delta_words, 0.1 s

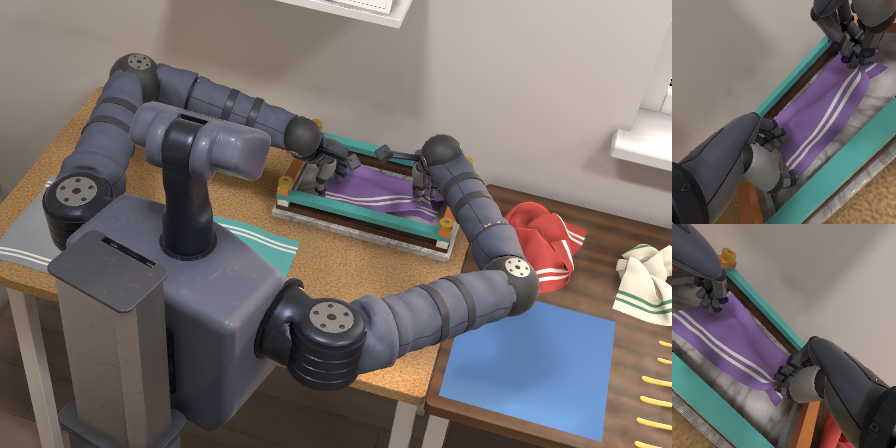R 269 1292 1464, 1 100 3, 6 -3 100, 0, tips 14 38 125, 21 50 126, 3 50 125, -13 47 122, -27 49 110. L 92 1317 1500, 1 100 4, -49 4 -87, 42, tips 14 -18 124, 22 -75 126, 4 -75 125, -13 -76 121, -28 -77 109. Base. Camera 2144, 5 69 72, 100 -8 0

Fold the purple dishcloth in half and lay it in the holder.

R right 0t505532485i498482492m501492495r500501500l500500500 L down 6 close 1t501500501i499500500m500501500r500500500l500500500 B500500500
